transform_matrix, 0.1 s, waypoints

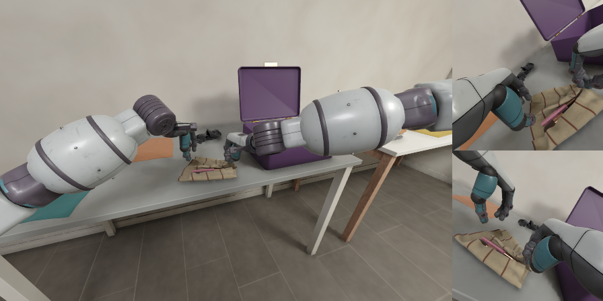R 818 -197 871, 34 12 -93, 94 3 35, 0, tips 22 56 150, 30 68 153, 7 66 152. L 878 -46 897, 16 -11 -98, -92 34 -19, 36, tips 21 -29 153, 30 -86 155, 5 -86 154. Base. Head -16 28. Camera 279 -25 1211, 85 -24 -47, -28 -96 0
right matrix: -0.073 0.936 0.345 0.818 0.992 0.033 0.119 -0.197 0.100 0.351 -0.931 0.871; gripper: 0.000; thumb: 0.022 0.056 0.150; index: 0.030 0.068 0.153; middle: 0.007 0.066 0.152
left matrix: -0.353 -0.921 0.163 0.878 -0.934 0.338 -0.113 -0.046 0.049 -0.192 -0.980 0.897; gripper: 0.036; thumb: 0.021 -0.029 0.153; index: 0.030 -0.086 0.155; middle: 0.005 -0.086 0.154
base: 0.000 0.000 0.000
head: -0.281 0.485

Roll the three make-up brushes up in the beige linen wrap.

right matrix: -0.073 0.936 0.344 0.818 0.992 0.033 0.120 -0.198 0.101 0.350 -0.931 0.871; thumb: 0.024 0.070 0.144; index: 0.029 0.055 0.148; middle: 0.007 0.063 0.150
left matrix: -0.484 -0.871 0.084 0.918 -0.875 0.479 -0.071 -0.059 0.022 -0.108 -0.994 0.889; thumb: 0.021 -0.030 0.153; middle: 0.005 -0.087 0.154
